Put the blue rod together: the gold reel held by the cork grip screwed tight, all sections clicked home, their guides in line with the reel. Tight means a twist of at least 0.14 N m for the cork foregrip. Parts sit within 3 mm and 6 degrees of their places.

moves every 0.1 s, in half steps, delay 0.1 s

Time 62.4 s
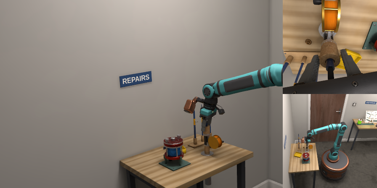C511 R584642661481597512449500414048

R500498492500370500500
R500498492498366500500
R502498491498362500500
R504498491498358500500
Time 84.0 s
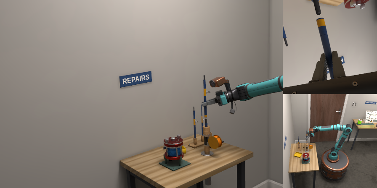C511 R581605661405526518481500402012

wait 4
R501500498
R502504500
R502508500
R502510500
R500510498
R500510498
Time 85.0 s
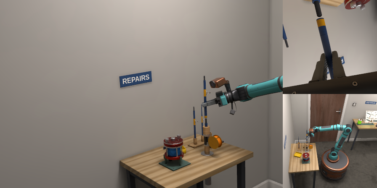C511 R581606661405526518481500402012

R500510498
R501510498
hold
hold
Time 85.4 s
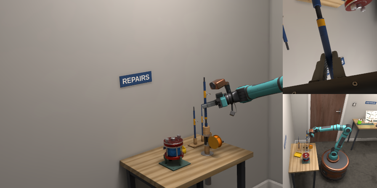C511 R581608661405526518481500402012

hold
hold
R501506498
R500514498
R500520498
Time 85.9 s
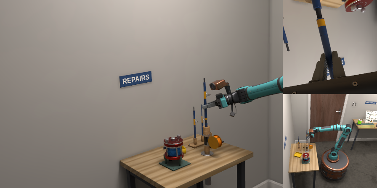C511 R581609661405526518481500402012

R500522498
R501522498
R501522498
R501520498
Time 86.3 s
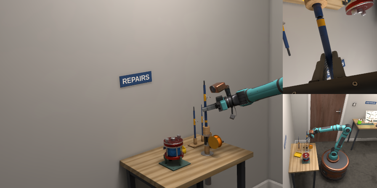C511 R581613661405526518481500402012

R500520500
R500520500
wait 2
R500512498
R500506498
